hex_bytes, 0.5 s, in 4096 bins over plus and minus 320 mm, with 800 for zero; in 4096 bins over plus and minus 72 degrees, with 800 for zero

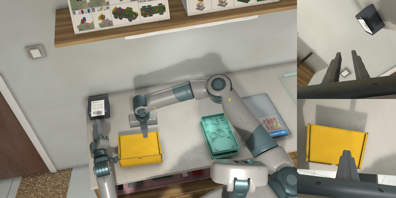R -113 1310 917, -1 100 8, 99 0 10, 0. L -359 1281 974, -21 -2 98, -51 86 -9, 30. Base. Camera 1473, -6 75 66, 100 7 0

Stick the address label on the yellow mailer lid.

802803800800800800FFF8988C59D961E7875A7C4D800800800
